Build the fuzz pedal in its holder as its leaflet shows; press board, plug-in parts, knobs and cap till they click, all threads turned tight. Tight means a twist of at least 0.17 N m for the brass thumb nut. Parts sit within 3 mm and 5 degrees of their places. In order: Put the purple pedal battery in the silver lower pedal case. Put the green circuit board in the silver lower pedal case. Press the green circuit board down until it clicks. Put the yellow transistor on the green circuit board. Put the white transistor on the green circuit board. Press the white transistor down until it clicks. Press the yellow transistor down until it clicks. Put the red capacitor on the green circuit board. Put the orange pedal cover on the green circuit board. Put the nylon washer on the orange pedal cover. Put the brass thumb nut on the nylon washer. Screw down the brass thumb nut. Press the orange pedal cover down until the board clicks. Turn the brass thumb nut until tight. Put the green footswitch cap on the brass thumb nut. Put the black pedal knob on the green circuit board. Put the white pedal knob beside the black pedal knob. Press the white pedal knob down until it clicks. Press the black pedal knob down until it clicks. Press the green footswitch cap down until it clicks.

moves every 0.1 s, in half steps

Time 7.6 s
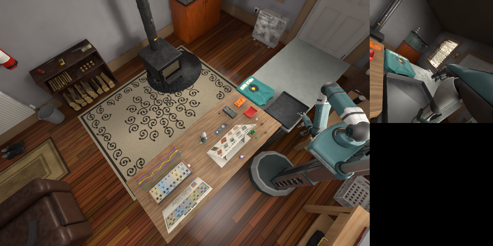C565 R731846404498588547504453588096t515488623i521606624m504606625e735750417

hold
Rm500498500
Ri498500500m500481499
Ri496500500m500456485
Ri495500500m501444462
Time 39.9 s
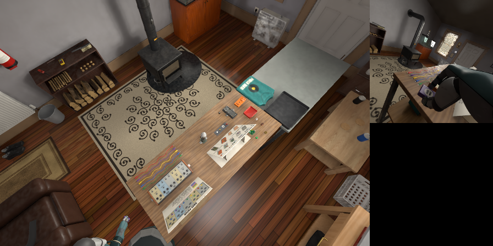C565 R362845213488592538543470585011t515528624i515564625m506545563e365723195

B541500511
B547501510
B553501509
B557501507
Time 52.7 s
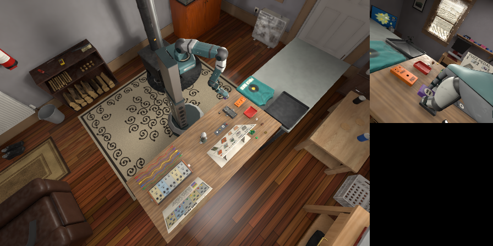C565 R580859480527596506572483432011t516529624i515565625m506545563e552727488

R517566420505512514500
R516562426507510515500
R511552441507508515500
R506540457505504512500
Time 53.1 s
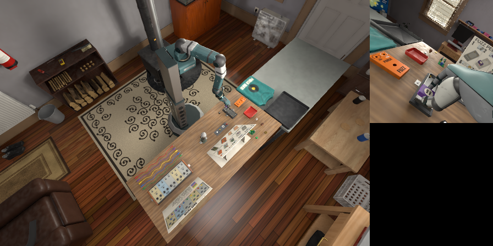C565 R584872465517598509567495426011t516529624i515565625m506545563e549736482

R502522476503502506500
R499508490
Rt500510497
hold
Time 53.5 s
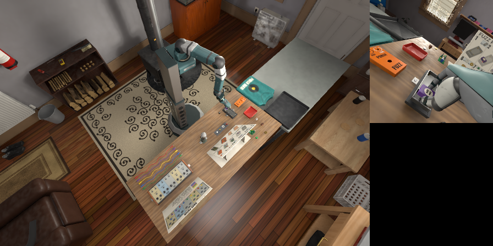C565 R584875462515598510567498426011t516529624i515565625m506545563e548738481

R498502500500500500500
hold
hold
R500504500
hold
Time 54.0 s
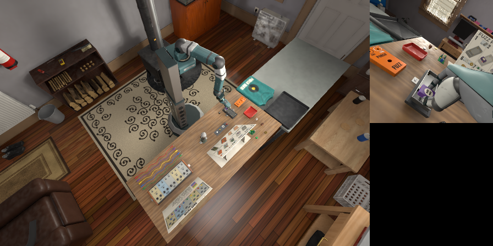C565 R584875462515598510567498425011t515529624i515565625m506545563e548738481

hold
hold
R498504502
R498508504500498502500
R500510504
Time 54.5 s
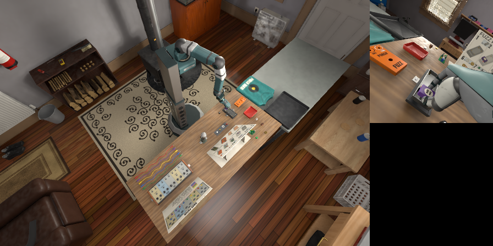C565 R584876463514599510567498426011t515529624i515565625m506545563e548738481

R500514502
R500516502
R500514500
R500510500
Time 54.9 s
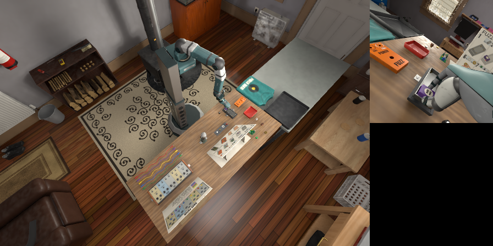C565 R584878463514599510567498426011t515529624i515565625m506545563e548741481

hold
R500502500
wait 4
R502502500
hold
hold
hold
Rt500505499i500495499
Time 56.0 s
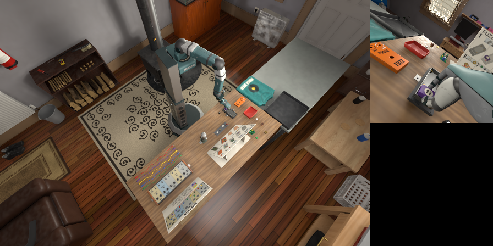C565 R584879463514599510567498426011t515529624i515565625m506545563e548741481

Rt501500500i500499500
Rt500498500i500502500
Rt500496500i500504500
hold
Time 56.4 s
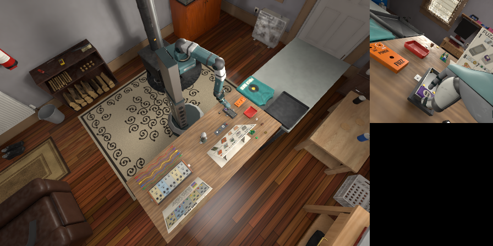C565 R584879463514599510567498426015t515526624i515568626m506545563e548741481

Ri500503500m500500501
Rm500499505
Rm500498507
Rt500499501m500498508
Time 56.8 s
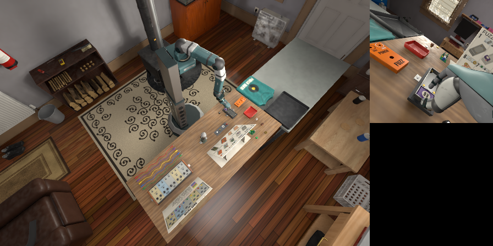C565 R584879463514599510567498426017t515525624i515570626m507543568e548741481

Rm500500506
Rm500501504
Rm500501502
Rm500500502
R500496500t500504499i500496499m500500501
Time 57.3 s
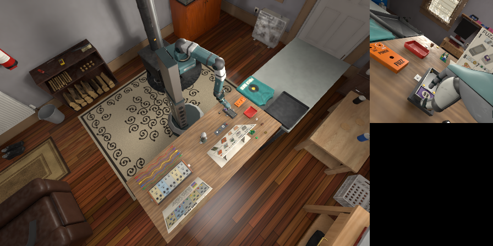C565 R584879463514599510567498426018t515524625i515570626m507543573e548741481

R500484500t501509498i501492498m500500499
R504474496496498498500t500504499i500497499m500501500
R513466489490494495500t500505499i500496499m500500499
R523458484483490491500t500506499i500494499m500500497
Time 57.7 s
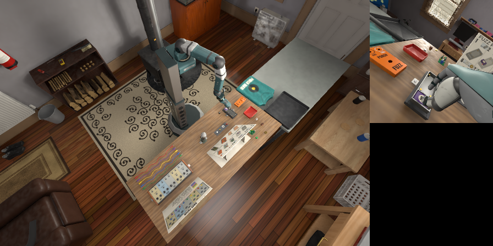C565 R585873462515599507569494428010t516530624i516565624m507544573e548737481

R530452479479488490500t500507499i501493499
R530452479479488488500t500495501i500504501m500500502
R530454479477490488500m500500502
R525468484483492491500
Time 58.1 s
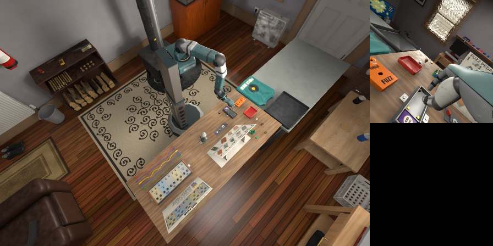C565 R592862456524597493574477436009t515530624i516565625m507543573e548731481

R511486493492496497500m499500501
hold
R500502500
hold
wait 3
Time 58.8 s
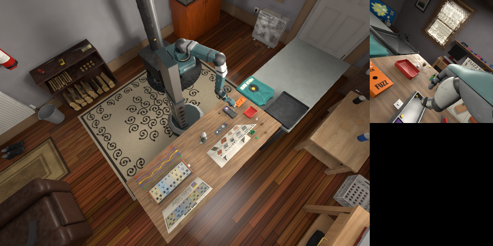C565 R594860455525596490574474438014t515527624i516567625m506543574e548731481

Re498494500
Re498494500
Re498492502
Re498492502
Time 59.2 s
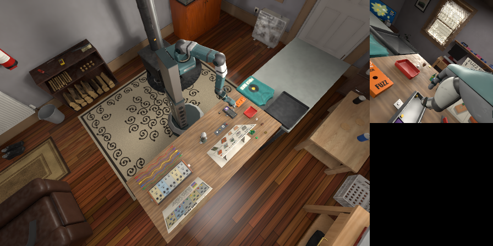C565 R594860455525596490574474438014t515527624i516567625m506543574e548731481

Re498492502
Re496492502
Re496492502
Re494492503
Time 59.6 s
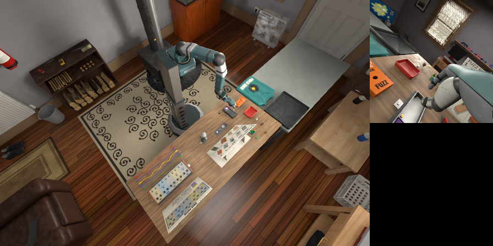C565 R594860455525596490574474438014t515527624i516567625m506543574e548731482

Re494492504
R500502500e494494504
Re492492505
Re493494507
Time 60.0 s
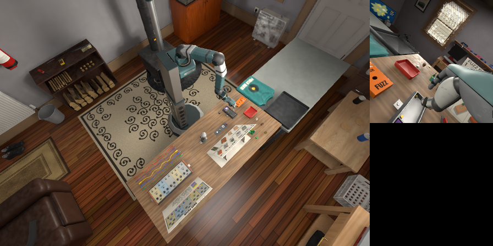C565 R593860455525596490574474438014t515527624i516567625m506543574e547731482

Re491494507
Re489494507
Re489494509
Re487494509
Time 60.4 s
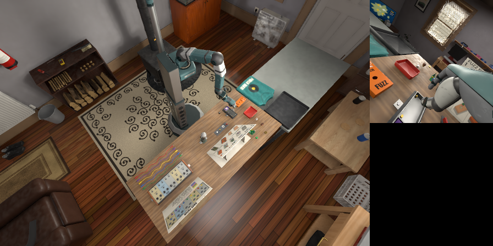C565 R594860455525596490574474438014t515527624i516567625m506543574e545731484

Re487496511
Re485496511
Re483496511
Re483496513
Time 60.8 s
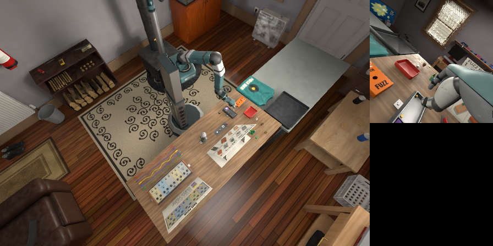C565 R594860455525596490574474438014t515527624i516567625m506543574e542732486

Re481496514
Re481498514
Re481498514
Re481498514
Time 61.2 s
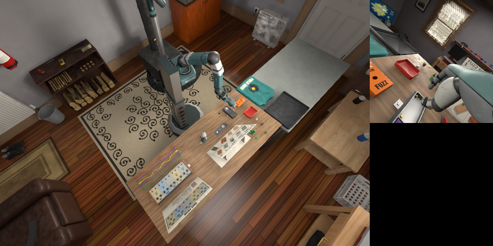C565 R594860455525596490574474438014t515527624i516567625m506543574e538733488

Re479500514
Re477500516
Re475502516
Re475502518
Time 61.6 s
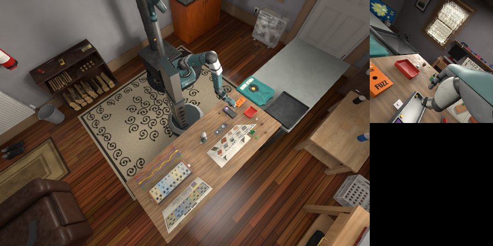C565 R594860455525596490574474438014t515527624i516567625m506543574e534734491

Re475504518
Re475504518
Re473504518
Re473506518
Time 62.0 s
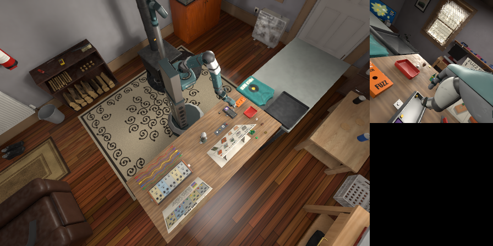C565 R594860455525596490574474438014t515527624i516567625m506543574e530736494

Re473508518
Re474508520
Re472510520
Re472510520
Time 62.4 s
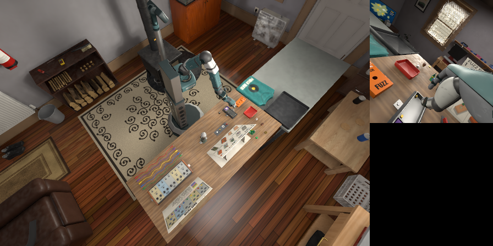C565 R594860455525596490574474438014t515527624i516567625m506543574e525739498

Re472512520
Re472512520
Re472514520
Re475512518
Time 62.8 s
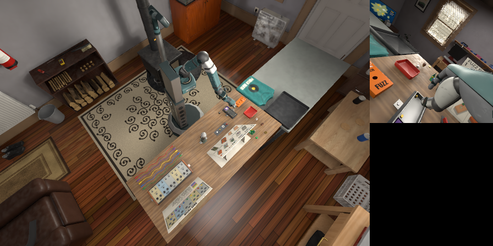C565 R594860455525596490574474438014t515527624i516567625m506543574e519743501

Re477510516
Re481510514
R500504500e483510511
Re485508511
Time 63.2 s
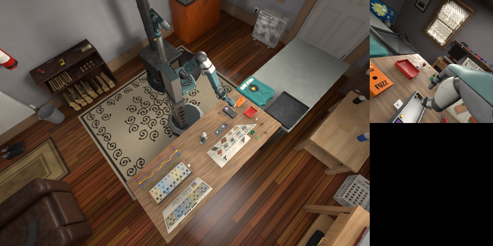C565 R594860455525596490574474438014t515527624i516567625m506543574e516745504

R500504500e487506509
Re487506509
hold
Re491502507
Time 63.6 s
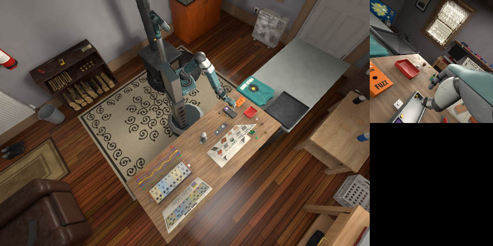C565 R594860455525596490574474438014t515527624i516567625m506543574e514747505

R500504500
hold
hold
hold
B504500499
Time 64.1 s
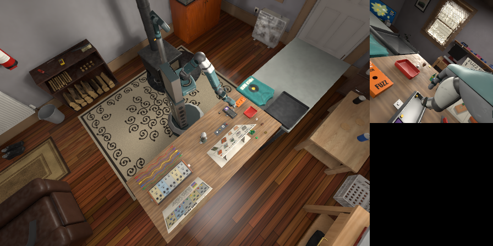C565 R594860455525596490574474438014t515527624i516567625m506543574e514748505

B516500497
B531500495
B544500493
B552500491
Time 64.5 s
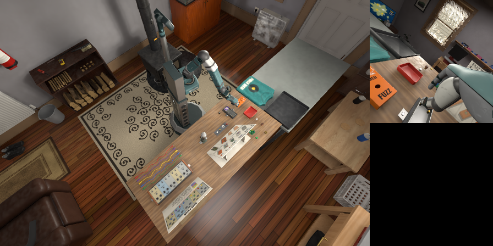C565 R603860460525596490573474437014t515527624i516567625m506543574e524748511

B554499491
B550500491
B539500494
B525500496
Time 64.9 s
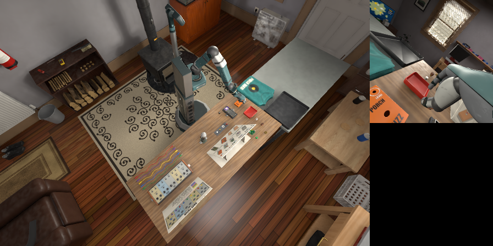C565 R620860467525596489572474436014t515527624i516567625m506543574e542748520

hold
hold
hold
hold
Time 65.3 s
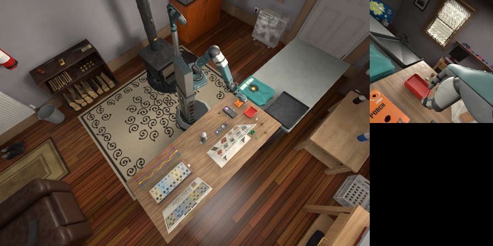C565 R621860467525596489572474435014t515527624i516567625m506543574e544748521

hold
hold
hold
hold
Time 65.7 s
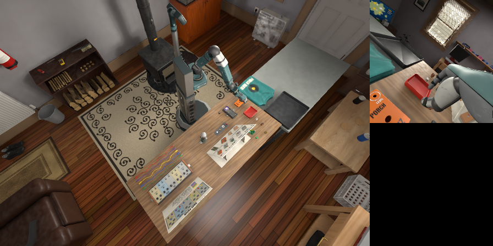C565 R622860468525596489572474435014t515527624i516567625m506543574e544748521

R504500474498504500500
R505498441496506500500
R507498419494508501500
R508500409494510499500
